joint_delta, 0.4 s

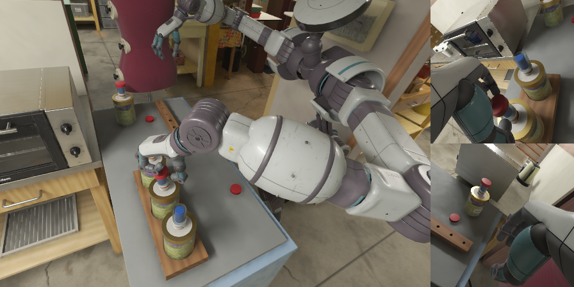R joints 135 79 -88 117 -95 70 -155, 659 -382 257, 0 -1 -100, 96 26 0, 47, tips 22 24 153, 34 91 155, 9 92 155. L joints 123 68 -84 101 94 -61 -3, 762 351 196, 1 0 -100, -82 58 0, 33, tips 24 -21 137, 24 -94 138, 8 -55 95. Torso joints 395. Camera 783 772 673, -27 -71 -64, -96 27 11

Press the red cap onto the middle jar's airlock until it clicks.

R500500500500500500500501t500500500i500500500 L498496500494500501498492t500495497i501505497m500500498
